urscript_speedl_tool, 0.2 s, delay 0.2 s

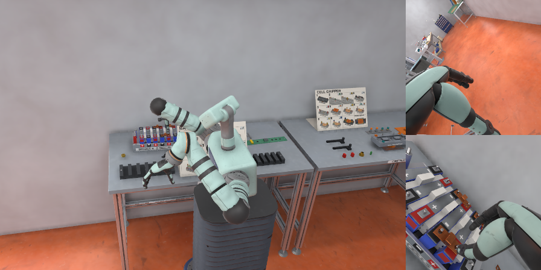R -186 1135 1926, -1 100 2, -27 -2 96, 18, tips 13 18 105, 13 61 106, 6 37 62. L -130 832 1007, 0 100 0, 98 0 22, 81, tips 13 10 103, 18 -89 104, 3 -90 105. Base. Camera 1287, 2 52 85, 100 -4 0

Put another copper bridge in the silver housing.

speedl(in_tool([-0.221, -0.025, -0.079, 0.03, 0.00, -0.59]), a=5) # right
rq_move(199) # right
set_thumb([0.000, 0.000, 0.000]) # right
set_index([0.000, 0.000, 0.000]) # right
set_middle([0.000, 0.000, 0.000]) # right
speedl(in_tool([0.000, 0.000, 0.000, 0.00, 0.00, 0.00]), a=5) # left
rq_move(0) # left
set_thumb([0.000, 0.000, 0.000]) # left
set_index([0.000, 0.000, 0.000]) # left
set_middle([0.000, 0.000, 0.000]) # left
set_base([0.000, 0.000, 0.00])
